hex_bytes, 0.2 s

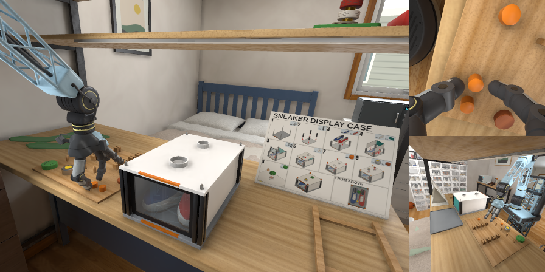R -358 383 626, 1 100 7, 18 -7 98, 31, tips 0 -29 175, 30 125 156, 0 26 178, -30 121 160. Base. Camera 421, 2 31 95, 100 -6 0

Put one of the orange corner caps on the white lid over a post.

80080082F800800800CAF800800800800800800800800800800800800800800800
